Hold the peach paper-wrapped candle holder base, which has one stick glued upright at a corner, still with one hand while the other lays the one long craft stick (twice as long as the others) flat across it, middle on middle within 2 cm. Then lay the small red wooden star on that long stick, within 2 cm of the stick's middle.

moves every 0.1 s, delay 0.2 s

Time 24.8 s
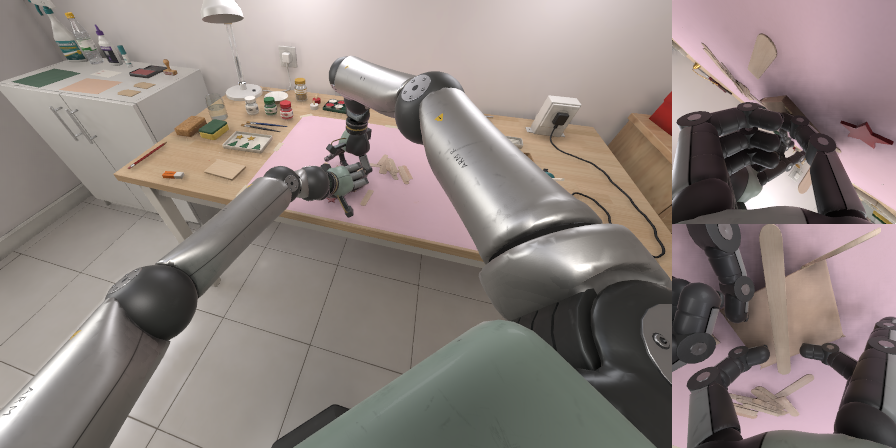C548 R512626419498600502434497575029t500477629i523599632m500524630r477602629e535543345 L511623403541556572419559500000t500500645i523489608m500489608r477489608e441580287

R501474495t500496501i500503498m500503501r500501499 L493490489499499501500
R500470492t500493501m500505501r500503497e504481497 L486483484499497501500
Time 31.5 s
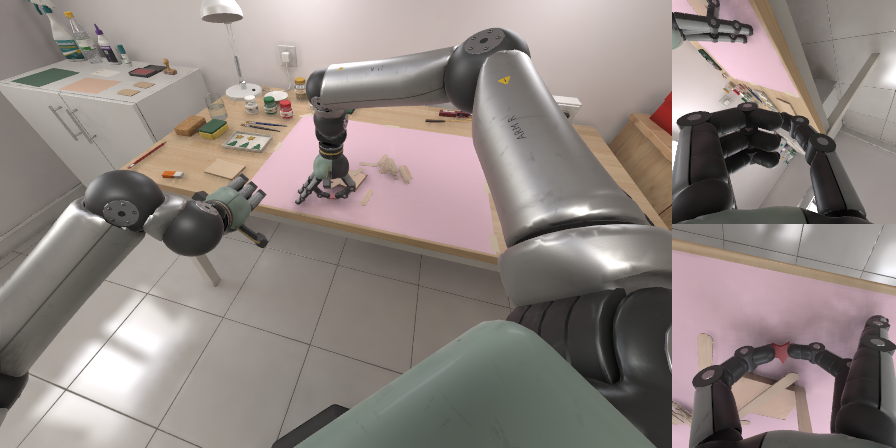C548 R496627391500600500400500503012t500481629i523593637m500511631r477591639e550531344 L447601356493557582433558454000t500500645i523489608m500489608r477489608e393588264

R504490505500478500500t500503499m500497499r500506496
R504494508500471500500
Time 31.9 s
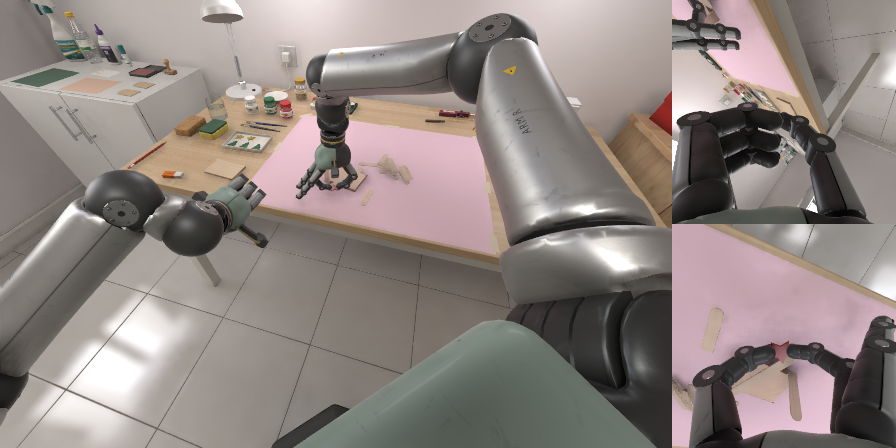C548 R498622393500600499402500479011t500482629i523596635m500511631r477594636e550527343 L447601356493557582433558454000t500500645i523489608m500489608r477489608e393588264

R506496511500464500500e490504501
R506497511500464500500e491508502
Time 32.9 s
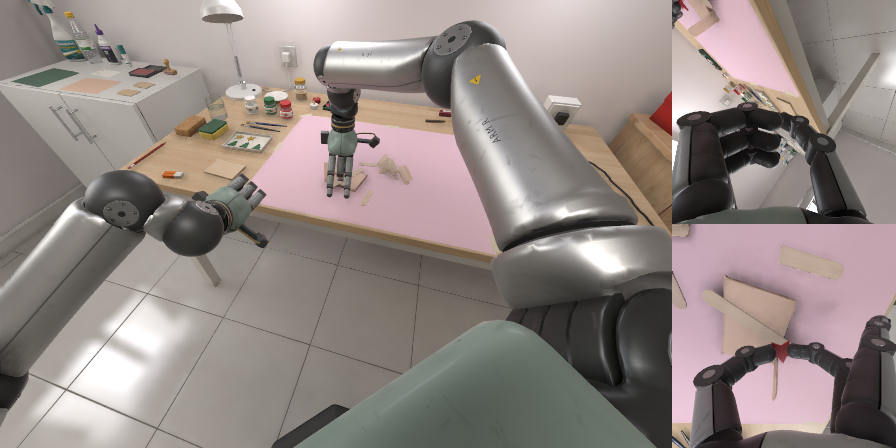C548 R505620408500600498494498400011t500482629i523594636m500511631r477596635e540531344 L447601356493557582433558454000t500500645i523489608m500489608r477489608e393588264

R509503518
R505501510
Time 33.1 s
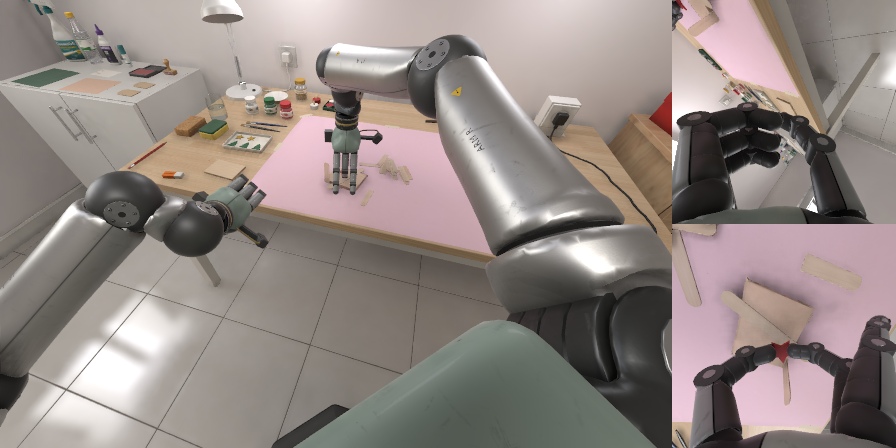C548 R507621411500600497496497400011t500482629i523594636m500511631r477596635e537533344 L447601356493557582433558454000t500500645i523489608m500489608r477489608e393588264

hold
hold
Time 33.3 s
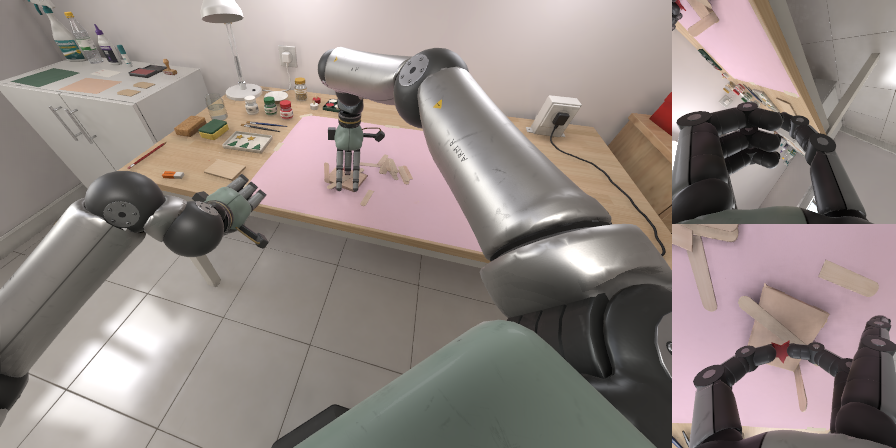C548 R509622415500600498497498400011t500482629i523594636m500511631r477596635e533536344 L447601356493557582433558453000t500500645i523489608m500489608r477489608e393588264

R501499497m500496497
R501501497
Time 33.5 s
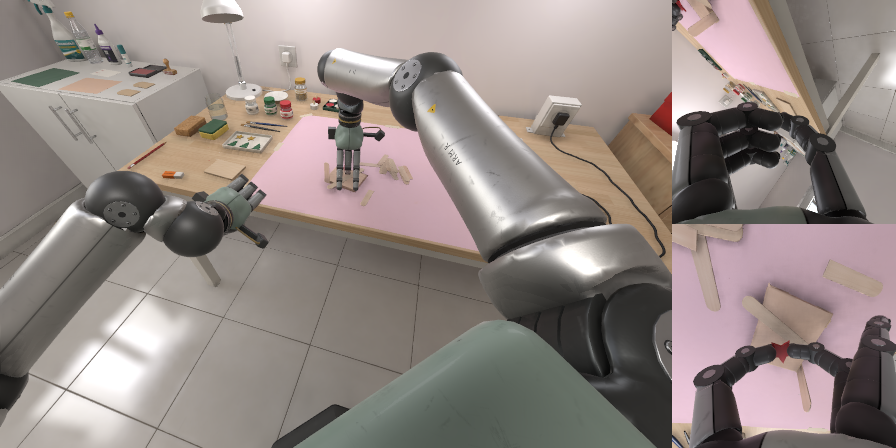C548 R509622416500600498497498400011t500482629i523594636m500511631r477596635e532537344 L447601356493557582433558454000t500500645i523489608m500489608r477489608e393588264

R501506494
R500511491m500496498
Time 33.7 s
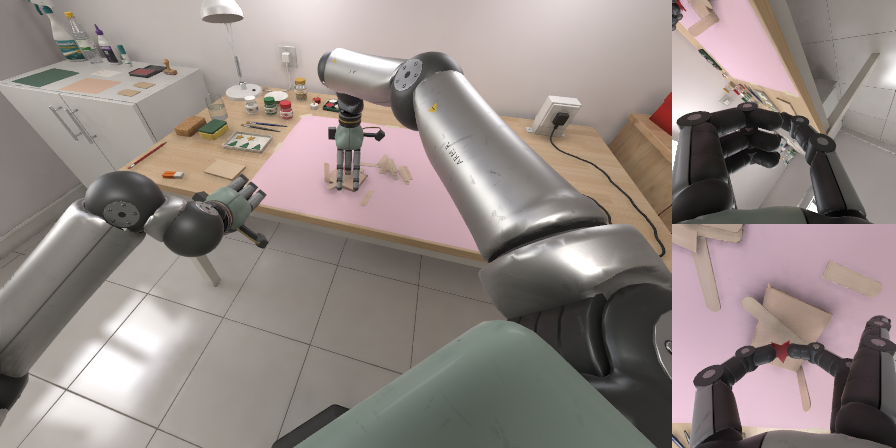C548 R509622416500600498497498400011t500482629i523594636m500511631r477596635e532537344 L447601356493557582433558454000t500500645i523489608m500489608r477489608e393588264

R500510492r500501499
R500508494i500504497
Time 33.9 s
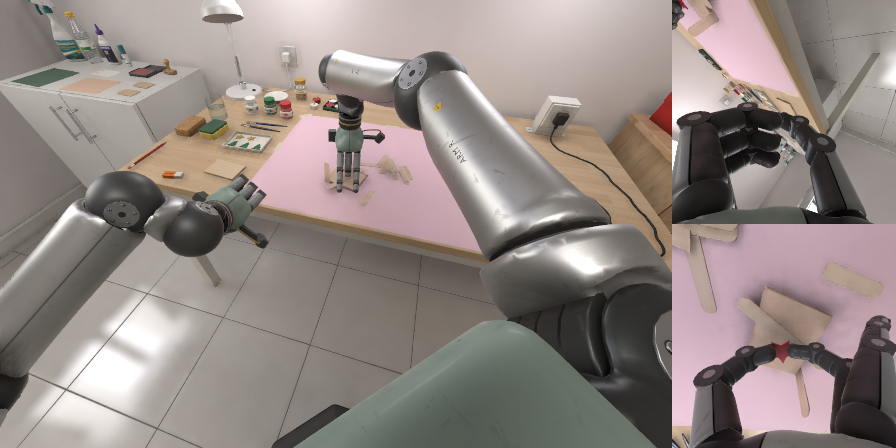C548 R509624415500600498496498400011t500482629i523594636m500511631r477596635e533537344 L447601356493557582433558454000t500500645i523489608m500489608r477489608e393588264

R500507496
R500507497r500499501
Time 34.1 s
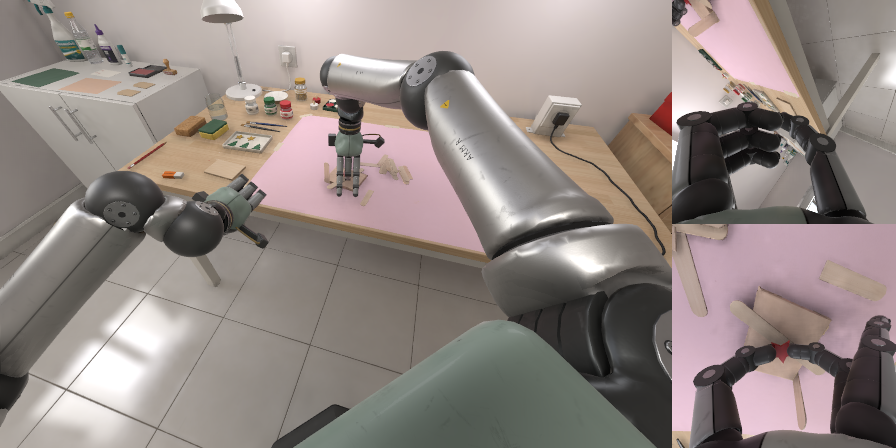C548 R508626414500600498496498400011t500482629i523594636m500511631r477596634e535537344 L447601356493557582433558454000t500500645i523489608m500489608r477489608e393588264

Rr500498501
Rr500499501
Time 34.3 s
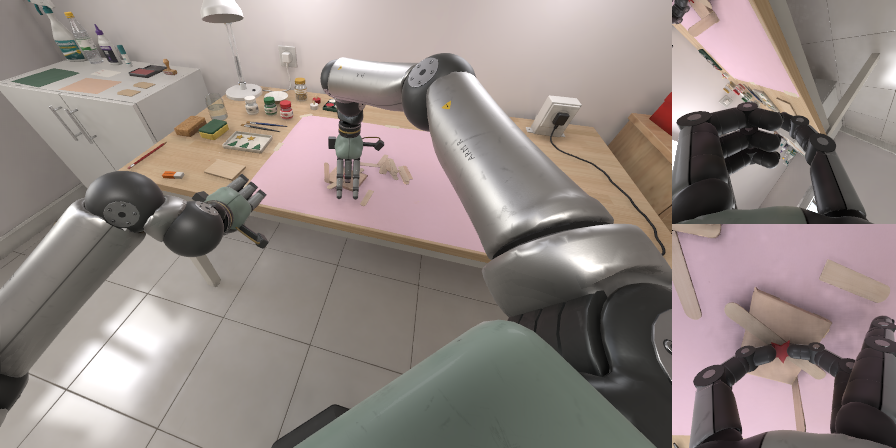C548 R509628413500600498496498400011t500482629i523597634m500511631r477597634e536538345 L447601356493557582433558454000t500500645i523489608m500489608r477489608e393588264

hold
Rr500499500
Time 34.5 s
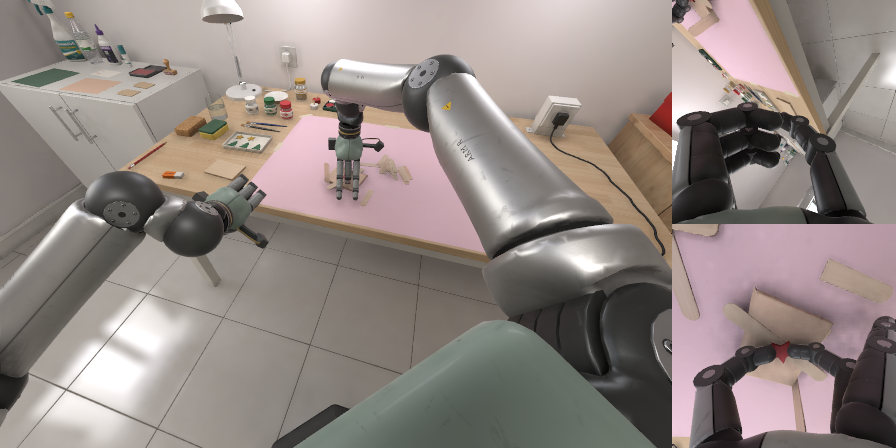C548 R508628413500600498496498400011t500482629i523598634m500511631r477595635e536538345 L447601356493557582433558454000t500500645i523489608m500489608r477489608e393588264

Rt500501500m500497499r500500499
Rm500499500r500501500
R501501498t500499500m500501500
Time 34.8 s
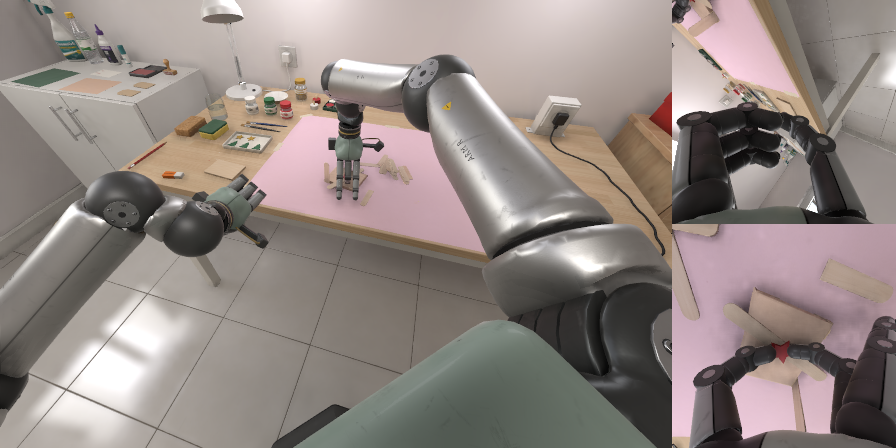C548 R508628413500600498496498400011t500482629i523598634m500511631r477596635e536538345 L447601356493557582433558454000t500500645i523489608m500489608r477489608e393588264

Rr500499501
Rt500498500m500501500r500500501
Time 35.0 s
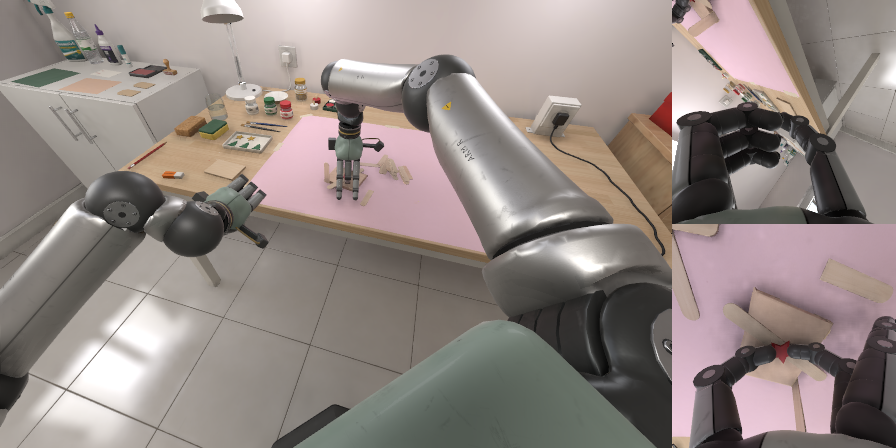C548 R509628413500600498496498400011t500482629i523598634m500511631r477596634e536538345 L447601356493557582433558454000t500500645i523489608m500489608r477489608e393588264

Rm500502500
Rt500495501m500504501
Rt500492501i500502499m500510500r500502498
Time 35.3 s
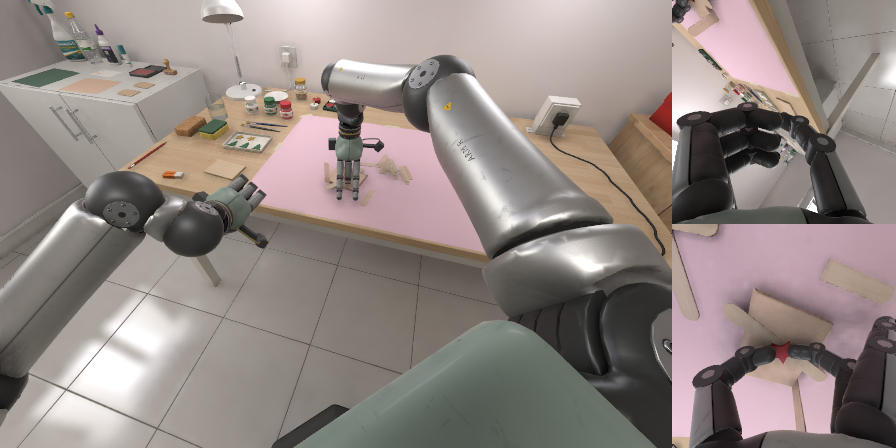C548 R509628413500600498496498400012t500482628i523598634m500512630r477596635e537538345 L447601356493557582433558454000t500500645i523489608m500489608r477489608e393588264

Rt500492502i500503497m500511501r500504497
Rt500492501i500504497m500510500r500505496
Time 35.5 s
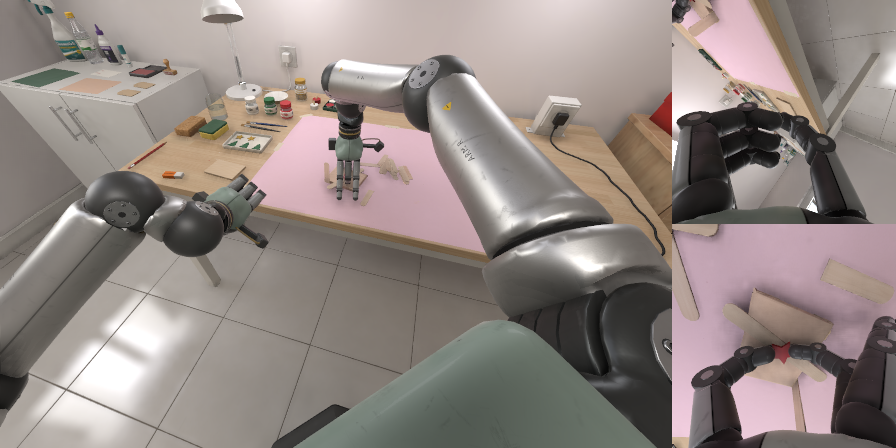C548 R509628413500600498496498400014t500481628i523598634m500513630r477596635e537539345 L447601356493557582433558454000t500500645i523489608m500489608r477489608e393588264

Rm500504500r500504496
Rt500495502m500499500r500502498
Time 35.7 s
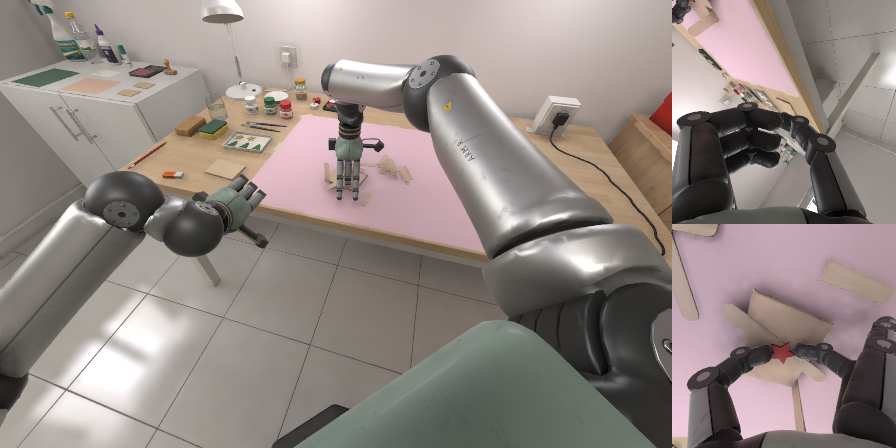C548 R509628413500600498496498400025t500477628i523598633m500520631r477599632e537539345 L447601356493557582433558454000t500500645i523489608m500489608r477489608e393588264

R500498498i500503498m500497500r500502498
R501490498
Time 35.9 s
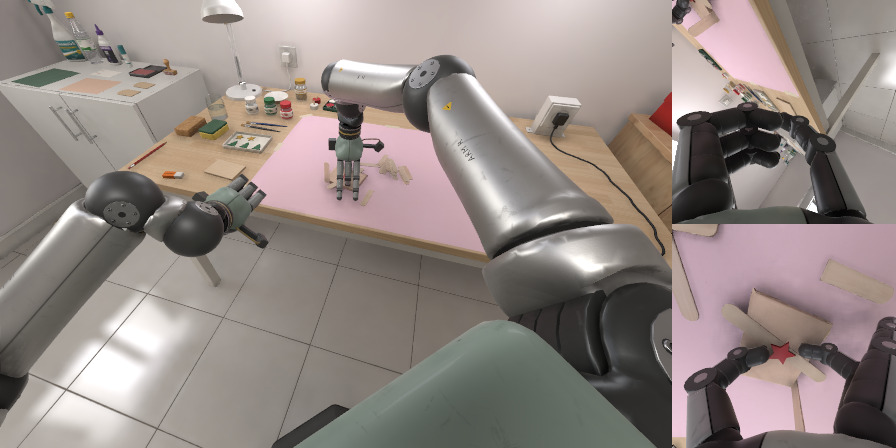C548 R509628413500600498496498400030t500475628i523600631m500523630r477600631e537539345 L447601356493557582433558454000t500500645i523489608m500489608r477489608e393588264

R502481497t500494502m500502500
R506475495t500495500m500507500
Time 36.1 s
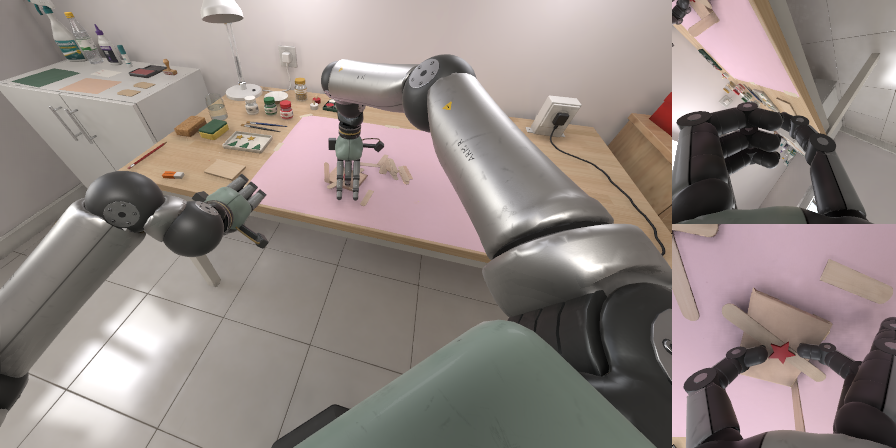C548 R509628413500600498496498400030t500473629i523602630m500521630r477600632e537538345 L447601356493557582433558454000t500500645i523489608m500489608r477489608e393588264

R513475491t500493501i500501499m500510500r500503497
R525476487t500495501m500509500
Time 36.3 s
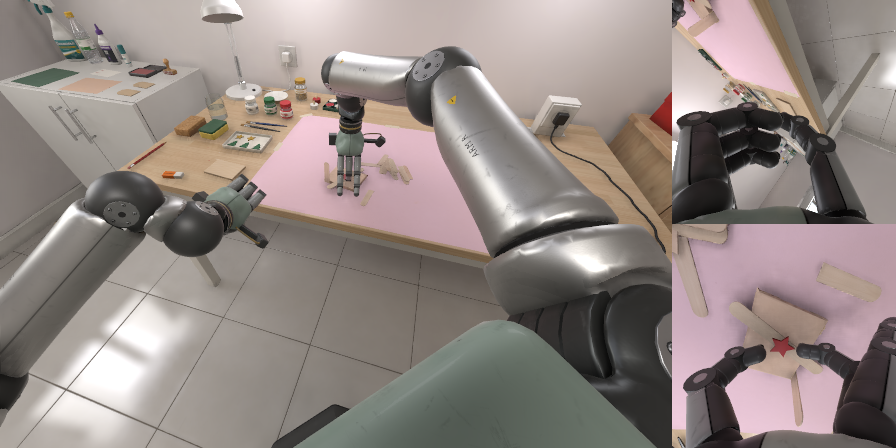C548 R510622413500600498497498400035t500470630i523601630m500523631r477600631e539534344 L447601356493557582433558454000t500500645i523489608m500489608r477489608e393588263

R536476483499500500500t500498500r500503497
R540476481t500500499
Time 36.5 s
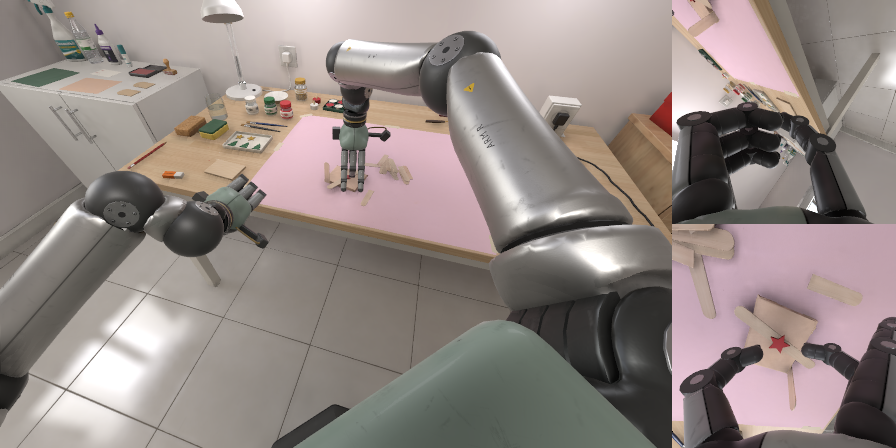C548 R513618411500600499497499400043t500467630i523601630m500528631r477600631e541532344 L447601356493557582433558454000t500500645i523489608m500489608r477489608e393588264

R542476480i500502498
R540477480
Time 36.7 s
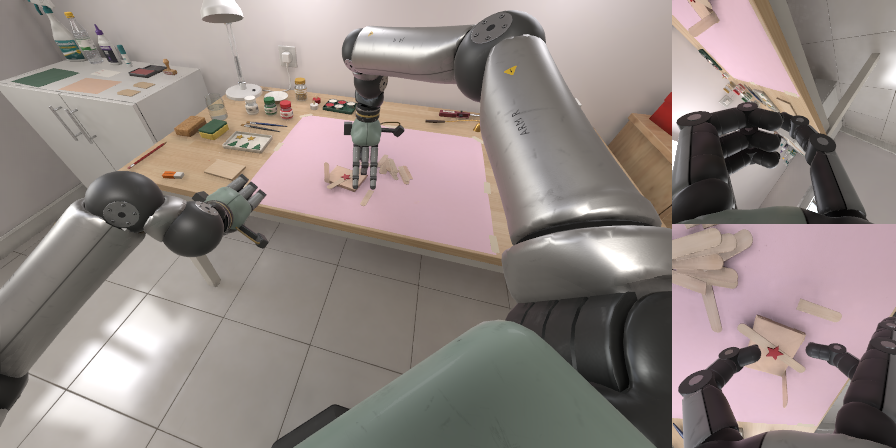C548 R521613408500600498497498400047t500466630i523601631m500531631r477600631e551527343 L447601356493557582433558454000t500500645i523489608m500489608r477489608e393588263

R538478481
R531482485
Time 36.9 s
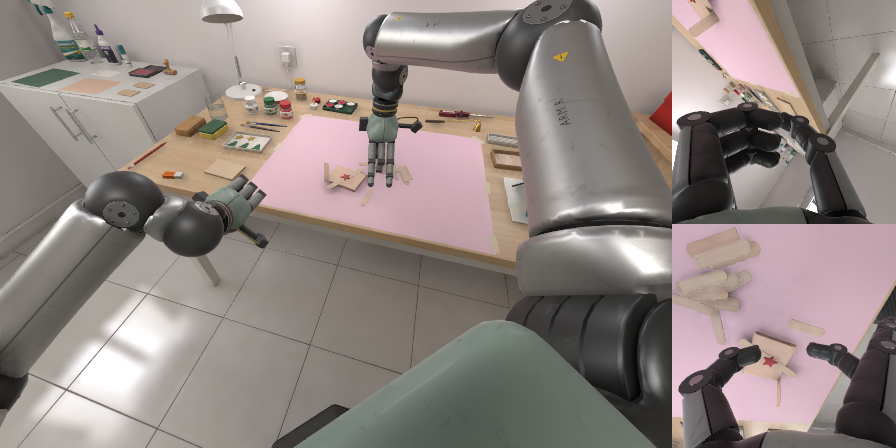C548 R530608404500600498497498400048t500466629i523601631m500532631r477600631e563522340 L447601356493557582433558454000t500500645i523489608m500489608r477489608e393588264

R522487489
R511493493
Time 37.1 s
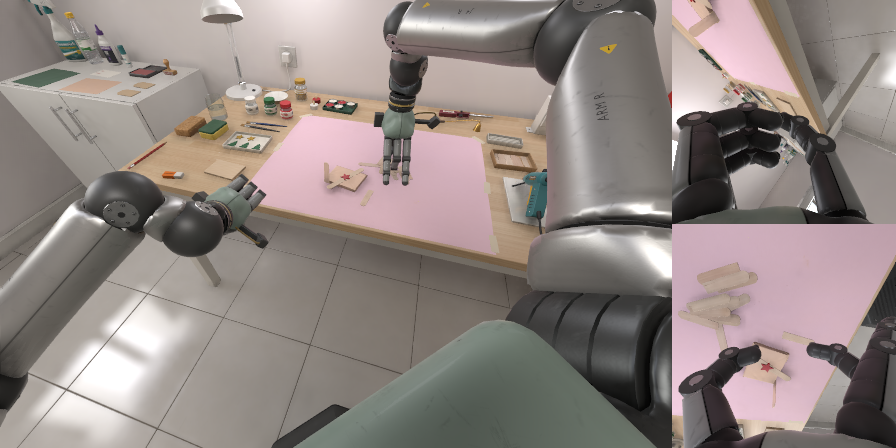C548 R540602400500600498497498400048t500466629i523601631m500532631r477600631e575519336 L447601356493557582433558454000t500500645i523489608m500489608r477489608e392588264

hold
hold
